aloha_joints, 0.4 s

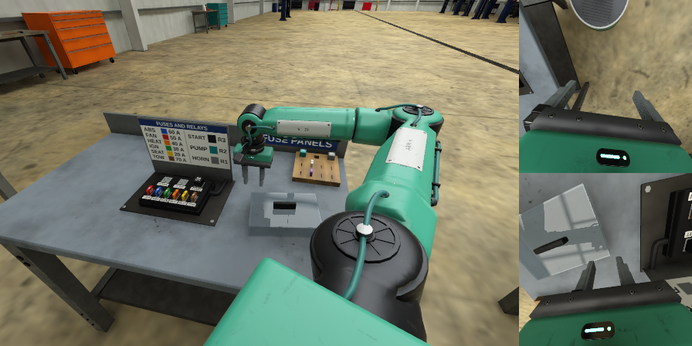R joints 77 95 -80 114 -91 86 -91, 416 -553 106, 1 -1 -100, 94 34 1, 40. L joints 128 39 -97 107 -57 97 -111, 478 147 373, 0 0 -100, 0 100 0, 110. Torso joints 619. Base. Head -58 37. Camera 99 -75 574, 42 -68 -61, -85 -53 0
[2.231, 0.674, -1.699, 1.876, -0.996, 1.692, -1.936, 1.00, 1.344, 1.661, -1.396, 1.984, -1.583, 1.506, -1.594, 0.36, 0.619, 0.000, 0.000, 0.000, -1.016, 0.649]

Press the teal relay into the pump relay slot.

[2.226, 0.674, -1.702, 1.879, -1.001, 1.687, -1.935, 1.00, 1.406, 1.785, -1.483, 1.844, -1.555, 1.484, -1.860, 0.40, 0.622, 0.000, 0.000, 0.000, -1.016, 0.649]
